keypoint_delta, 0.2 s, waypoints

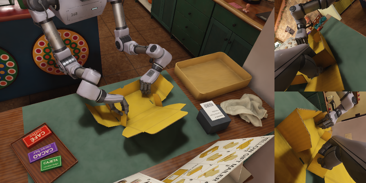R -34 831 647, 43 81 -40, 78 -11 62, 0, tips 12 43 122, 21 56 126, 5 54 127, -12 56 124, -29 52 110. L 87 860 834, -4 96 -27, 76 20 62, 0, tips 11 -42 122, 21 -52 126, 5 -55 127, -11 -46 121, -28 -49 110. Base. Camera 888, 4 72 69, 100 -5 0

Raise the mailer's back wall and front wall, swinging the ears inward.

R509506497505501505504501507t504512496i499491497m500492496r500494498l500496499 L500503509501500503502500502t505488496i499515494m500507497r500498501l500499500 B500500500
